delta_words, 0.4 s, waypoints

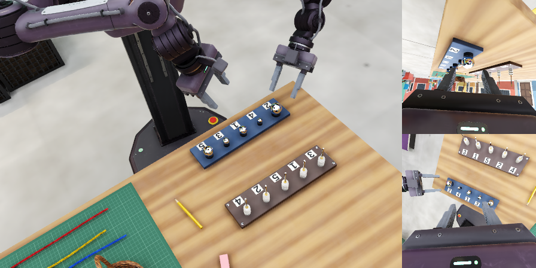R -64 693 647, 33 94 13, -48 28 -83, 56. L 108 874 796, -43 62 -66, 84 0 -54, 56. Camera 951, -12 79 60, 99 15 0

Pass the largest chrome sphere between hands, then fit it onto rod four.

R right 1 down 1 away 1 tipaway 2 cw 4 L left 25 down 40 near 30 cw 1
